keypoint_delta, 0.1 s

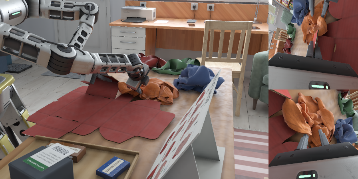R 35 468 1270, 18 70 69, 49 -67 55, 36. L -108 442 1297, 79 50 37, -26 81 -53, 2. Base. Camera 534, 0 35 93, 100 -1 0

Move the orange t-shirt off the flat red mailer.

R492479479498506493503501500 L499500500503496502500503497
